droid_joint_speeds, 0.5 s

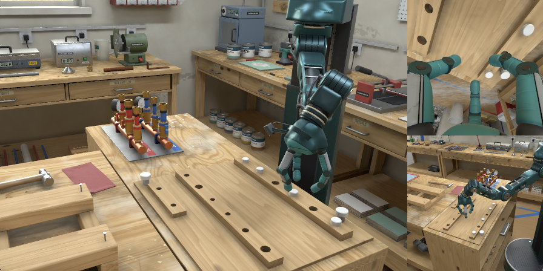R joints -22 64 62 -31 -97 -139, 655 171 143, -1 0 -100, -86 51 1, 53, tips 0 -35 152, 30 17 152, -30 18 153. Torso joints 599. Base. Camera 1510 380 594, -81 -46 -37, -50 87 3

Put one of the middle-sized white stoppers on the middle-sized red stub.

[-0.28, -0.17, 0.07, 0.01, 0.08, 0.04, 0.64, 0.000, 0.000, 0.000, 0.000, 0.000, 0.000, 0.000, 0.000, 0.000, 0.000, 0.000, 0.000, 0.000]
